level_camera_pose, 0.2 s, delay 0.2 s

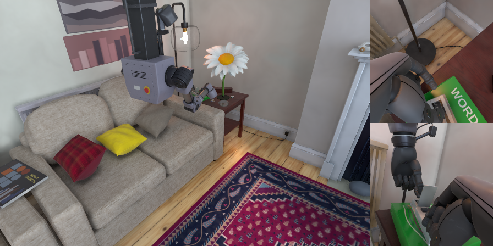R 100 769 1863, -47 73 50, 9 -53 85, 0, tips 21 44 80, 20 43 123, 5 44 75, -11 40 66, -27 38 60. L 42 759 1992, 53 81 -25, 41 -51 -76, 20, tips 15 -22 124, 23 -71 125, 5 -43 74, -11 -40 66, -27 -38 59. Base. Camera 1315, -2 50 87, 100 5 0
R525692716453573550509447585000t500500500i500500500m500500500r500500500l500500500 L510690748553581475541449424020t500500500i500500500m500500500r500500500l500500500 B500500500

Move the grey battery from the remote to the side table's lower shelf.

R524696715453574549508449586000t500499500i499490495m500500501r500500501 L510688747549583473534453419016t501494499i500505499
